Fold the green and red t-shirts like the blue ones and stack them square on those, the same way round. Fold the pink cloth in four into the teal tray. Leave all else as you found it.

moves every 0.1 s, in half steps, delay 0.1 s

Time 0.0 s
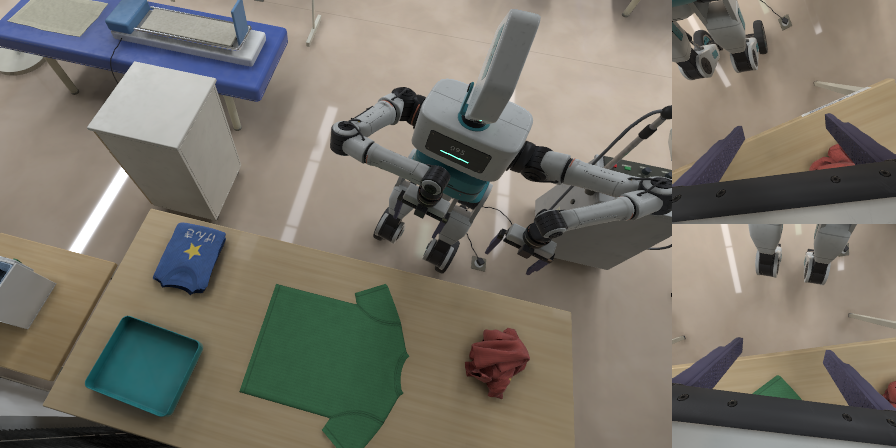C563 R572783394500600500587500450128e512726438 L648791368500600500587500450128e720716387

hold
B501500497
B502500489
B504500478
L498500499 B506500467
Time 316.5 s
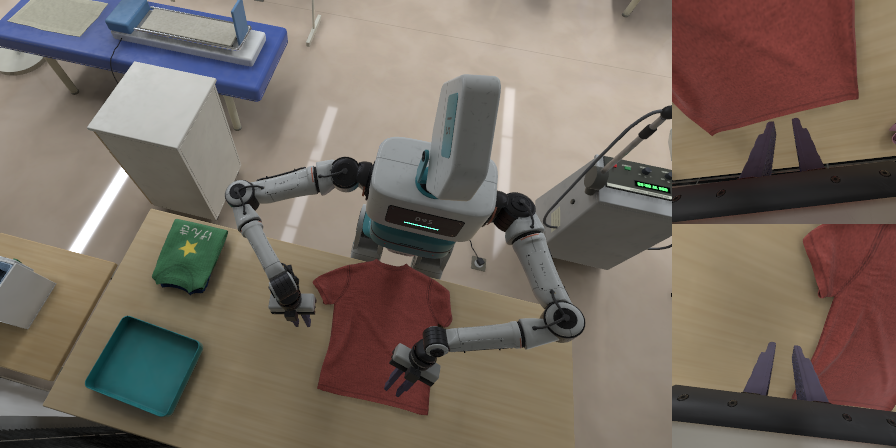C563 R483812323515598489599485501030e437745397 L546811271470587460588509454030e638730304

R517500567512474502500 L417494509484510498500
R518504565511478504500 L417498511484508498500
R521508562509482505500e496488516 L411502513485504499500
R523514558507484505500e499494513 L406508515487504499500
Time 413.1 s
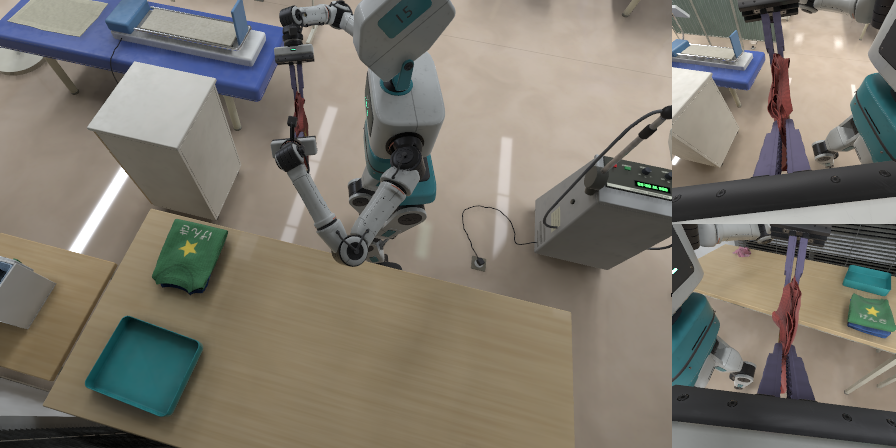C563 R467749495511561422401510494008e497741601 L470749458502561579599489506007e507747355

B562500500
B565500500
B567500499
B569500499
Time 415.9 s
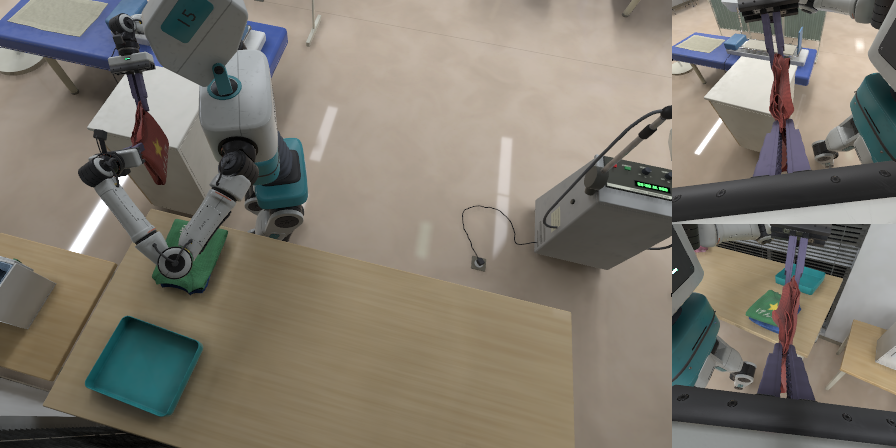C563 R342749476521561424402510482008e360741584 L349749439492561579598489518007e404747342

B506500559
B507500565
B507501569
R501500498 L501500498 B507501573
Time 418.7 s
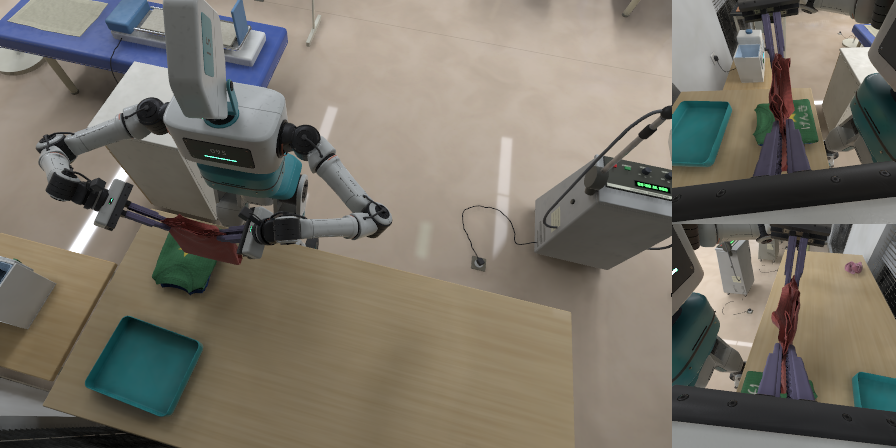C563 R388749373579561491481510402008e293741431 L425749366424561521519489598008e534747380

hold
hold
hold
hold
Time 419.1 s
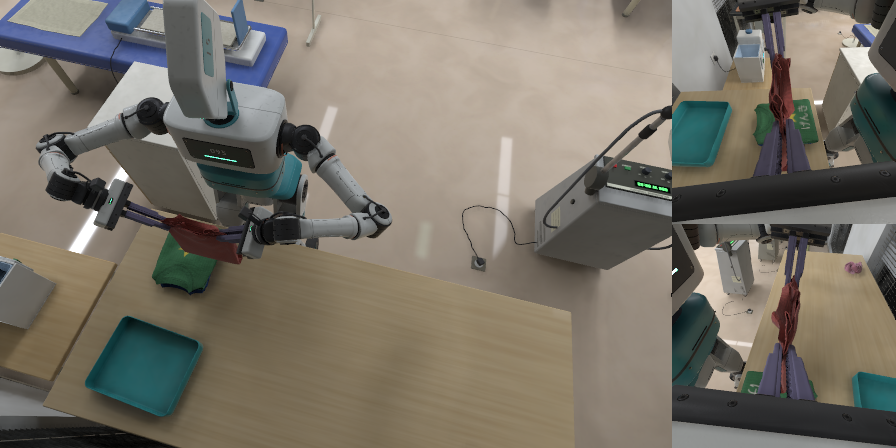C563 R388749373579561491481510402008e293741431 L425749366424561521519489598008e534747380

hold
R495502509502500501500 L495502509503500499500
R490506522504500500500 L488506521504500500500
R483510534507500498500 L481510531507500498500
R478512541507500498500 L479512539507500498500
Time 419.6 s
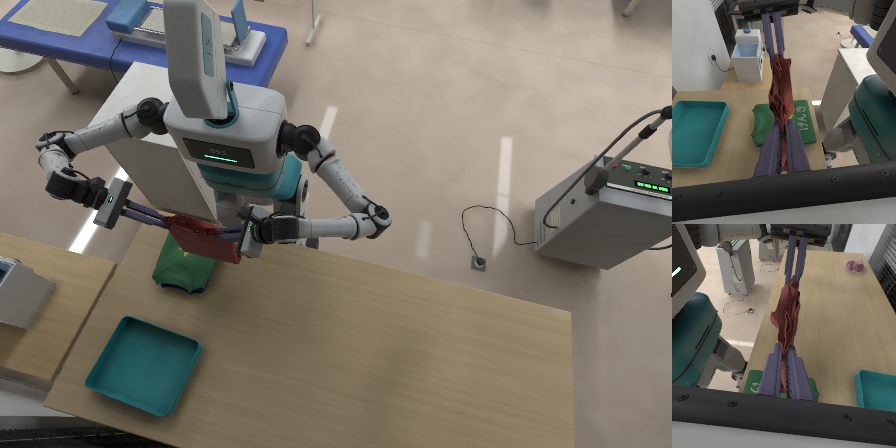C563 R386750376579561493481512403008e291741436 L423750369424561523519487597008e533747379

R476512545510500497500 L476512545509500499500
R476512546510500497500 L476512546509500499500
R474512546509500499500 L476512545510500497500
R474514546509500499500 L476512545510500497500
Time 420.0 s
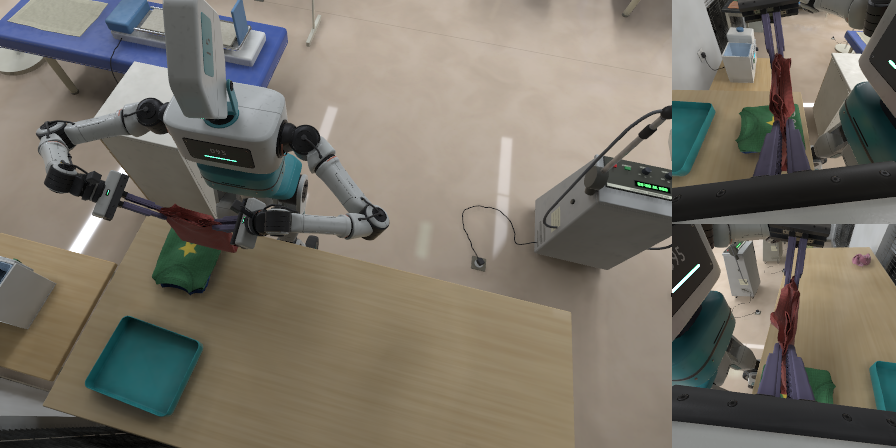C563 R381753385580560496481519404008e288740448 L418753378425560527519481596007e531749378

R476514545510500497500 L475512542509500499500
R476512545510500497500 L475514542509500499500
R476512545511500500500 L476514545510500497500
R475512544511500500500 L476512545510500497500
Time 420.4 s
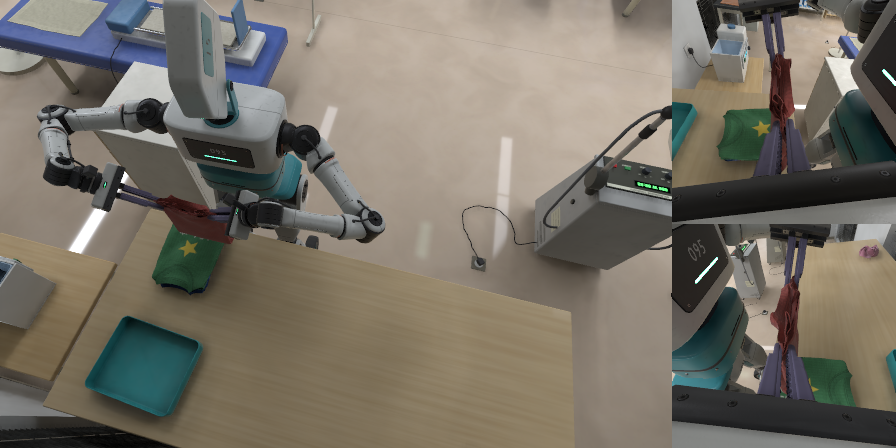C563 R376756395581559499480526405008e287735461 L412756388426560531519474595007e528750376

R474512546510500497500 L477512543510502497500
R476514546510500497500 L477512543509502499500
R476514545509500499500 L476512545509500499500
R477512543509500499500 L477512543510500497500
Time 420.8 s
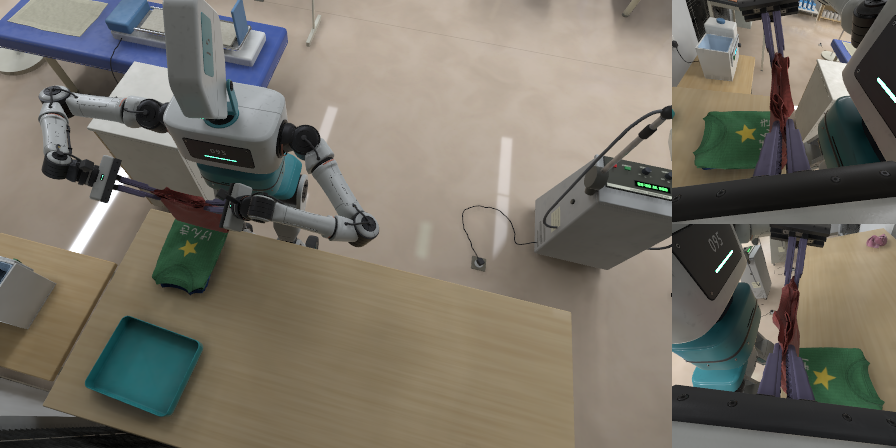C563 R370758405581558503480532408008e288728474 L407758397427558536520468593007e523752374

R480508535509500499500 L481510533509500499500
R486506525507500498500 L486506525506500500500
R492504514 L493504512
hold
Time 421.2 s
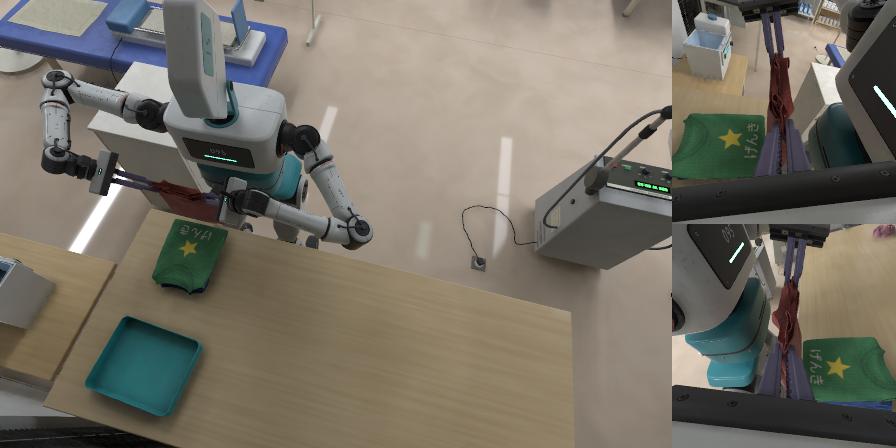C563 R367760412582557505480537409008e290724481 L403760404428557539520463591007e520754372

hold
hold
hold
hold
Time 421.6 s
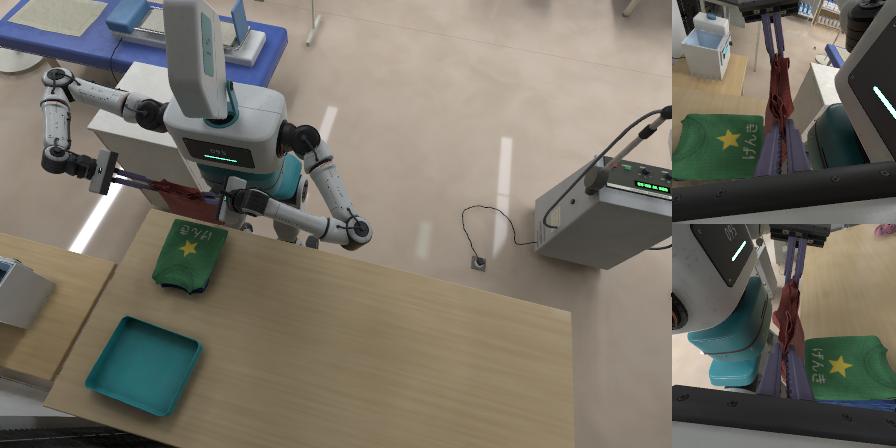C563 R366760412582557506480537409008e290724481 L403760404428557539520463591007e520754372

hold
hold
hold
hold
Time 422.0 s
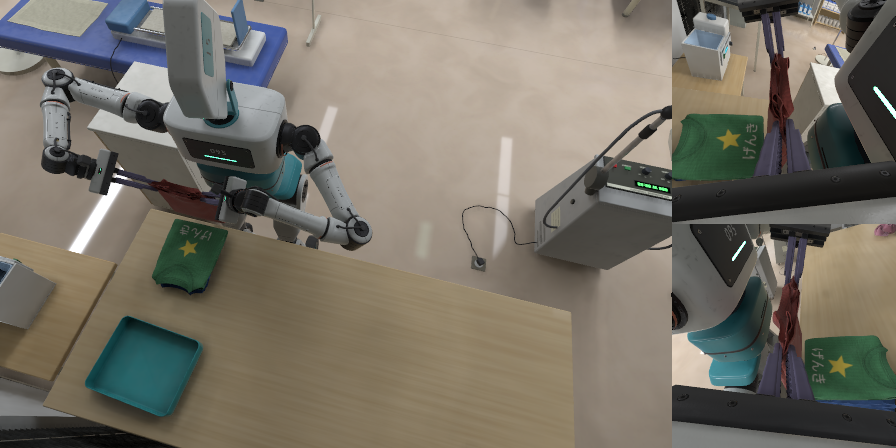C563 R366760412582557506480537409008e290724481 L403760404428557539520463591007e520754372

hold
hold
hold
hold
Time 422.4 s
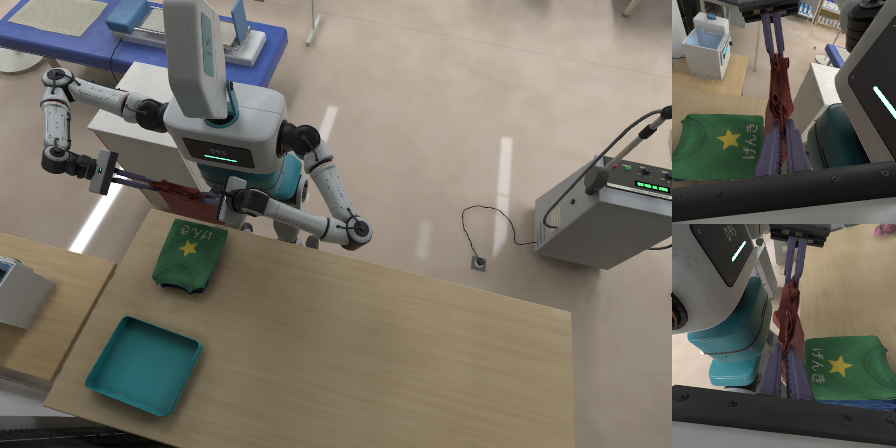C563 R366760412582557506480537409008e290724480 L403760404428557539520463591007e520754372

hold
hold
R498500495 L498500493503500499500
R496502488 L497502486
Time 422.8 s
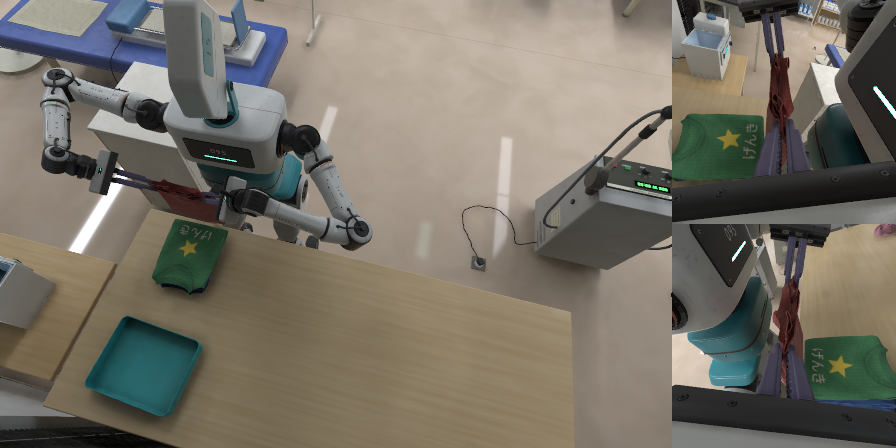C563 R366760412582557506480537409008e290724480 L403760404428557539520463591007e520754372

R496506483 L496506481501502498500
R496510481500502500500 L495510479
R496512483 L495512479
R497516486503502499500 L498514484503500499500
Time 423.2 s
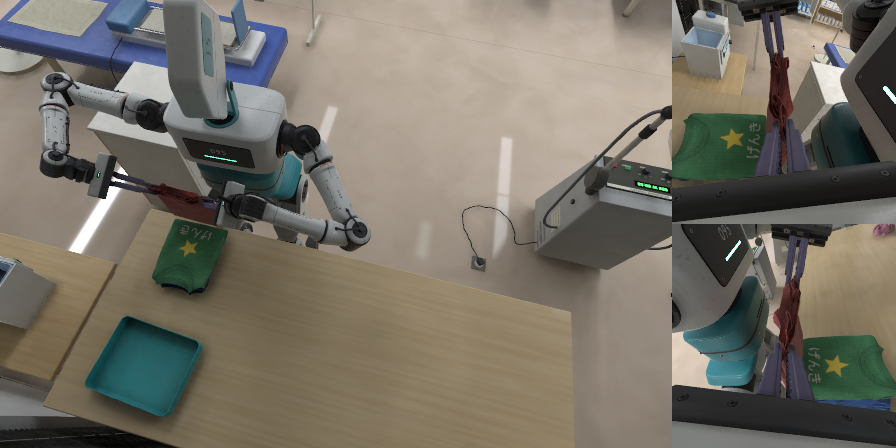C563 R366762408582557505480537410008e289726477 L402762400429557540521462590007e519755372

R497520490504502500500 L498520489504500500500
R497524490506500500500 L499526491506500500500
R496524483507500498500 L498524484507500498500
R495524474507500498500 L495522474508500497500
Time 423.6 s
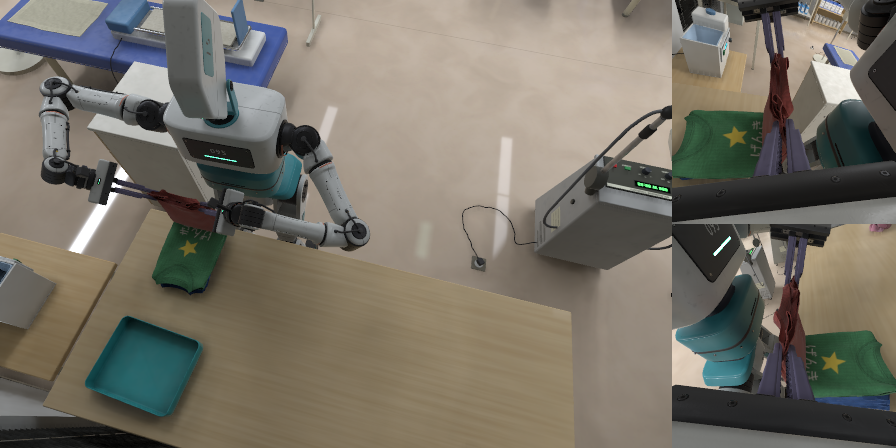C563 R365766406582556507479541411008e288729473 L402767397429556542521459589007e519758373

R492522465507500498500 L490522464508500497500
R491522458507500498500 L491524458508498497500
R489524457509500499500 L489526455509498499500
R489528457509500499500 L491528458509500499500
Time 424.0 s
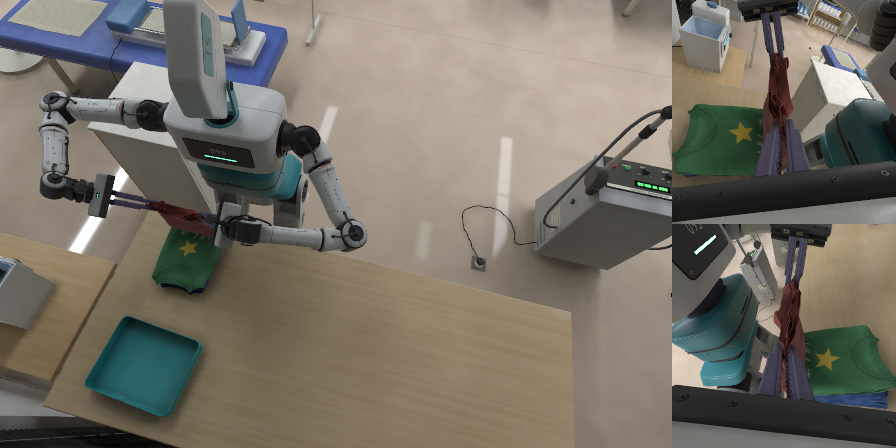C563 R363771398583554510480546413008e287737462 L400772389430555545520454586007e516761373

R491530458509500499500 L491528458510500497500
R491532458509500499500 L489530457508498497500
R491532458507502498500 L489534457508498497500
R491534458507502498500 L491536458510500497500
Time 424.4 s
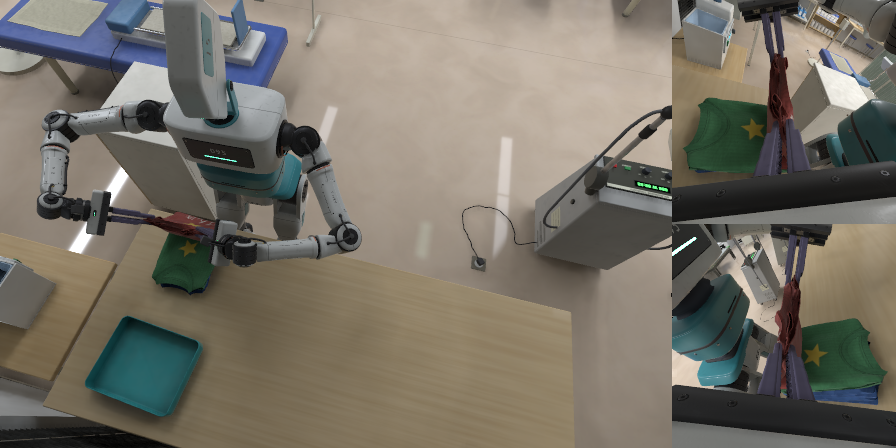C563 R361778389584553514481552417008e288745452 L397778380430553549519448583007e511764372

R490536460510500497500e512526453 L492536460510500497500
R491536462510500497500e513524456 L493534463508498497500
R492534465507500498500e513520460 L491534467507498498500
R494534470506500500500 L493536469507500498500
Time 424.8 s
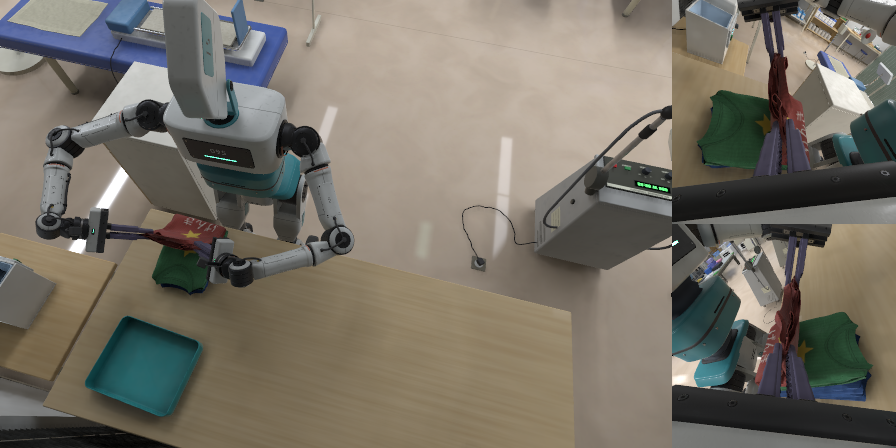C563 R359786380585550517482558421008e291751442 L396786371431550552518442580007e506767371

R494536472506500500500 L494536472507500498500
R493536474504500500500 L495536474505500498500
R494536476504500500500 L495536474505500498500
R494536476504502500500 L494536476505498498500
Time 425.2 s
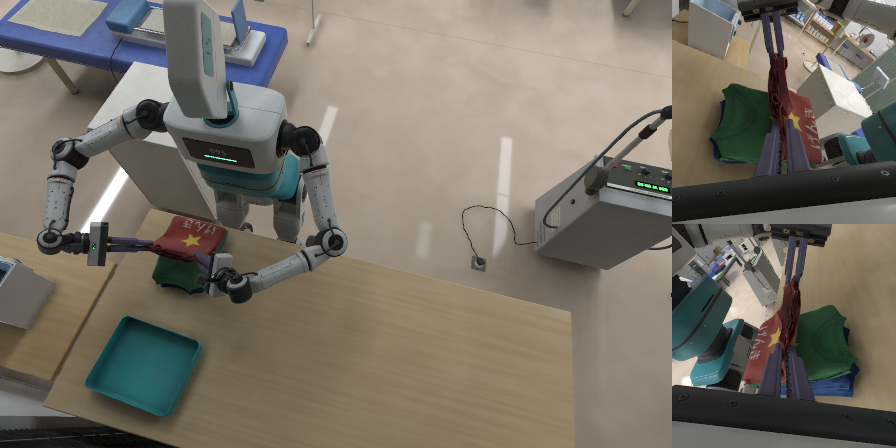C563 R358794374585548519483562423008e294755435 L394794365432549555518438577007e501769371

R494536476504502500500 L496536477505498498500
R495536479504500500500 L495536479505500498500
R496538481506500500500 L495536481505500498500
R496536483506500500500 L496536483505500498500
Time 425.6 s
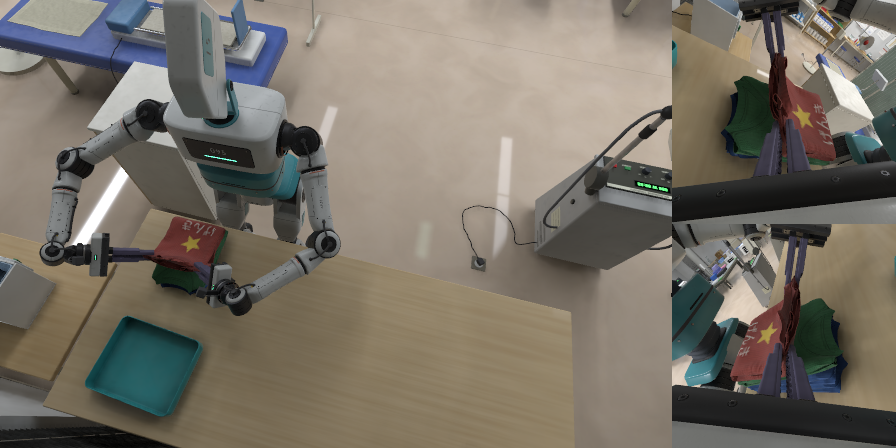C563 R356802369586547521483565426008e298759429 L393802361433547557517435574007e495771371

R495530490504500500500 L498530489504498500500
R498520493 L498522493503498499500
R501510498 L499512497
R500504500
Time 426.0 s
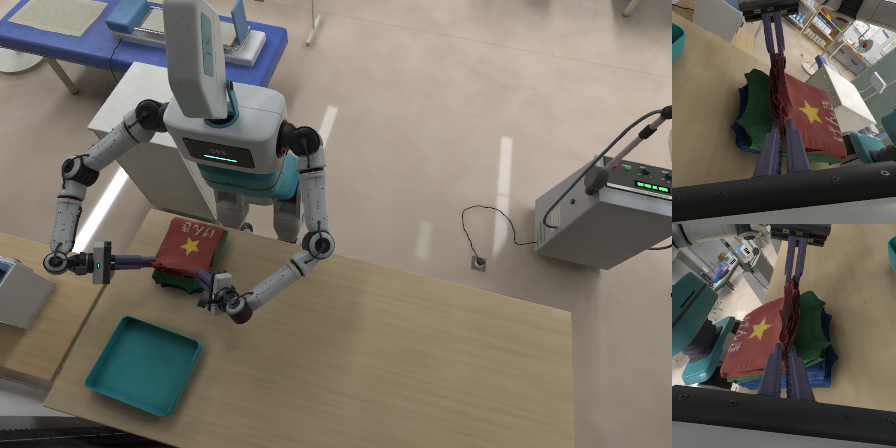C563 R356807367586546522483567427008e301761426 L393807358432546558517433573007e493772371

hold
hold
L500500500502500501500
hold
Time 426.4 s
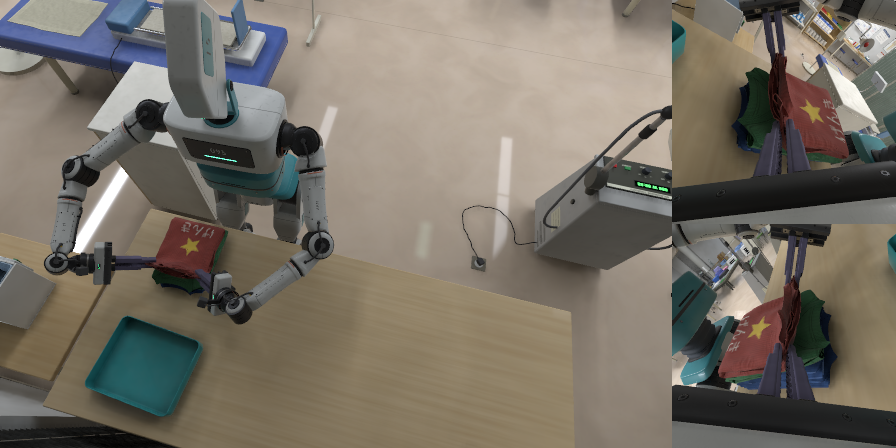C563 R356808367586546522483567427008e301761426 L393808358432546558517433573007e493772371

hold
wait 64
R499500497500500500515 L501500498501500498515
R498500495500500500517 L500500496500500500517
R495498490 L500498489
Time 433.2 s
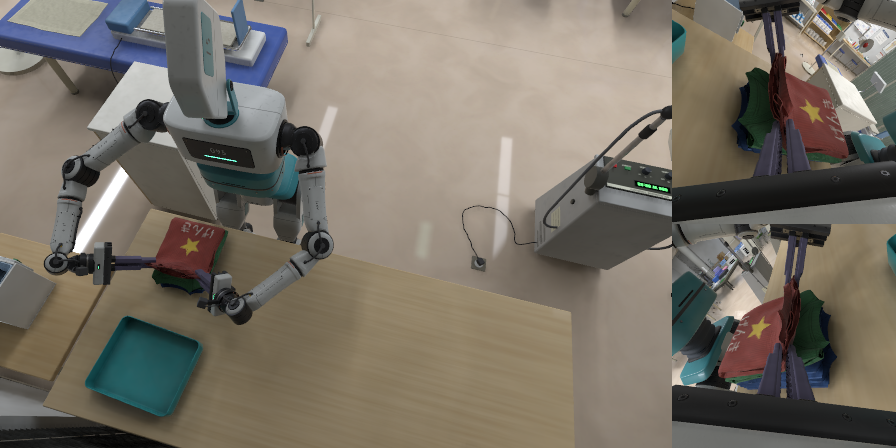C563 R356808366586546522483567427010e301761425 L392808358432546558517433573021e492772371

R491498484 L500498483
R486498480 L503496475
R485498477 L504496472
R483496476 L505496470
